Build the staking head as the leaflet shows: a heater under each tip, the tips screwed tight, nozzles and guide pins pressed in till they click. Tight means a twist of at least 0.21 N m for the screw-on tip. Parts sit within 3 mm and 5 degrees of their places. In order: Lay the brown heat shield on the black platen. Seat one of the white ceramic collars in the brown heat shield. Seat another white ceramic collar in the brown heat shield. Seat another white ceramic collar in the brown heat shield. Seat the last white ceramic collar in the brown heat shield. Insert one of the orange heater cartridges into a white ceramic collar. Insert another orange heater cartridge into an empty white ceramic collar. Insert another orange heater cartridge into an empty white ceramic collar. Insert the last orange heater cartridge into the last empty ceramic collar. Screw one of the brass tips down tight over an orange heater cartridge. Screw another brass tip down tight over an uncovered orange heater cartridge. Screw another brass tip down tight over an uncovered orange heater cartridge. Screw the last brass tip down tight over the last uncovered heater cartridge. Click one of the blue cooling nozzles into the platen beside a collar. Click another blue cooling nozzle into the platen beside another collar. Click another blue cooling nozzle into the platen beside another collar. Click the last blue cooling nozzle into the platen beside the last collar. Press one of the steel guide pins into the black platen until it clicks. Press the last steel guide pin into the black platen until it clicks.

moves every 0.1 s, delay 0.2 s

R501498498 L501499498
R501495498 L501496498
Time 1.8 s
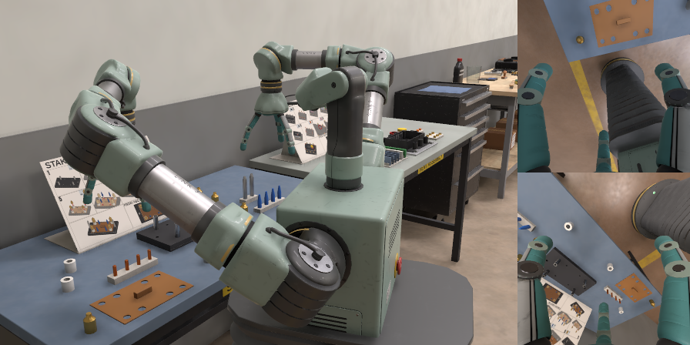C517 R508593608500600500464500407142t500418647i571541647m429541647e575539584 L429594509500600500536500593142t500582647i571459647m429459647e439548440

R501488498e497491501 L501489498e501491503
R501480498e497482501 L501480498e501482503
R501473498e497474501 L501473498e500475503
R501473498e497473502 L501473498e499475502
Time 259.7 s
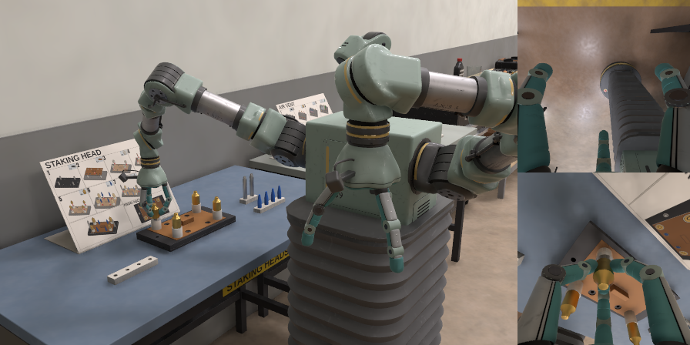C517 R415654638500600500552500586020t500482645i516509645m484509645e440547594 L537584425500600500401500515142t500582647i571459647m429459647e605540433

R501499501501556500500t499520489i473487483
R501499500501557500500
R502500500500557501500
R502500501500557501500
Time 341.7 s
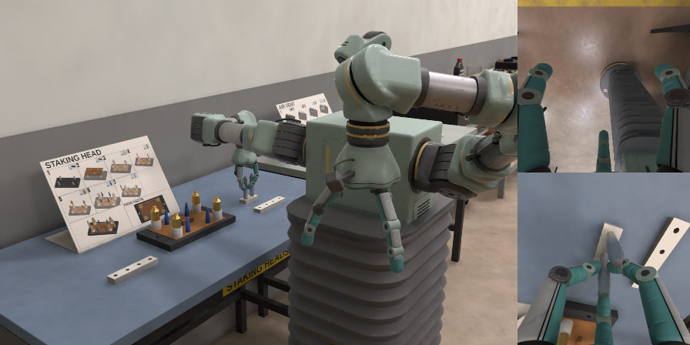C517 R486658711500600500563500422010t500487646i512507646m489507646e459589648 L537584425500600500401500515142t500582647i571459647m429459647e605540433

R480475471
R467482455t500514492i484490489m517489488
R459487444t500516491i482489487m519488486
R455489437t500518490i480488486m522486485
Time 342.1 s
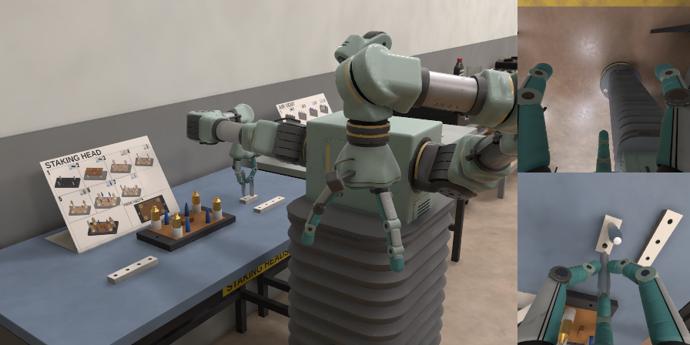C517 R483651707500600500563500422010t500487646i512507646m489506646e455586644 L537584425500600500401500515142t500582647i571459647m429459647e605540433

R455490436i479487485m522486484e461474435
R460493442t500519489e468481439
R466498451
R477507466
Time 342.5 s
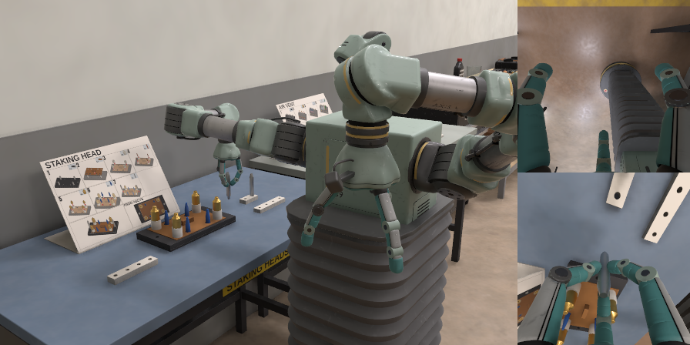C517 R469647688500600500563501422009t500488646i511507645m489506646e442576625 L537584424500600500401500515142t500582647i571459647m429459647e605540433

R487514480
R496513492
hold
hold
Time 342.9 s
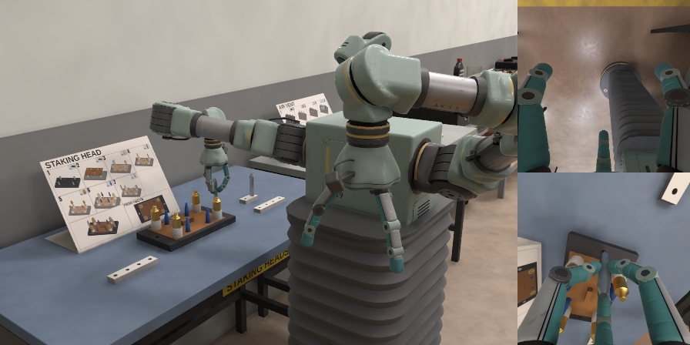C517 R460650673500600500563500422009t500488646i511507645m489506646e436574611 L537584424500600500401500515142t500582647i571459647m429459647e605540433

hold
R501498499
hold
R501498500500500501500
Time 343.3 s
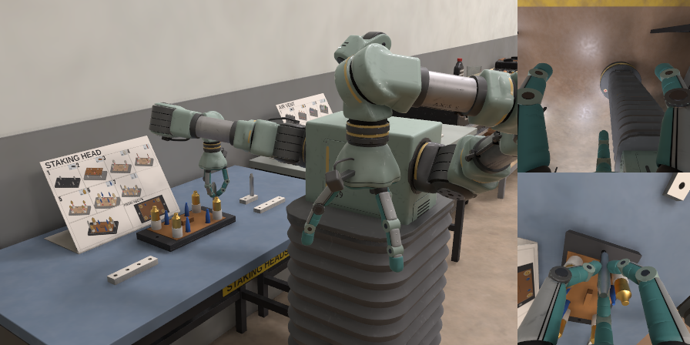C517 R460651673500600500563500422009t500488646i511507645m489506646e436574611 L537584425500600500401500515142t500582647i571459647m429459647e605540433

R501498500500500502500
R501499500
R501502500500500502500
R501504500
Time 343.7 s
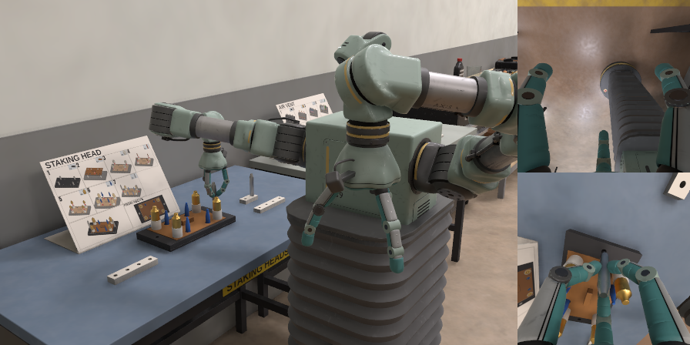C517 R460651673499600500563500422009t500488646i511507645m489506646e436574611 L537584424500600500401500515142t500582647i571459647m429459647e605540433

R502505500
R502505500
R502505500
R501504500
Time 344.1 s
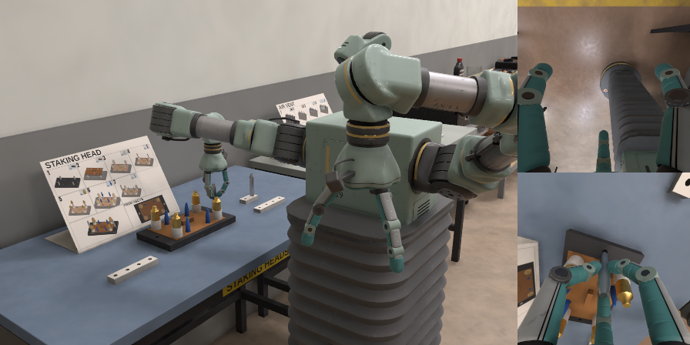C517 R460653673498600500563501422009t500488646i511507645m489506646e436574612 L537584424500600500401500515142t500582647i571459647m429459647e605540433

hold
hold
hold
R502504501
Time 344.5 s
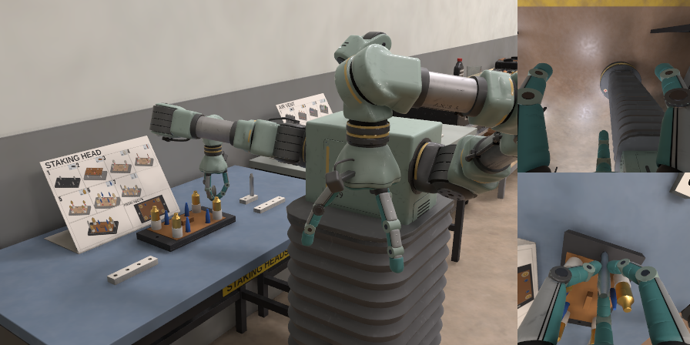C517 R460654673498600500563501422009t500488646i511507645m489506646e436575612 L537584424500600500401500515142t500582647i571459647m429459647e605540433

R502509501
R502512501
R501512500m522485484
R501511500500501500500
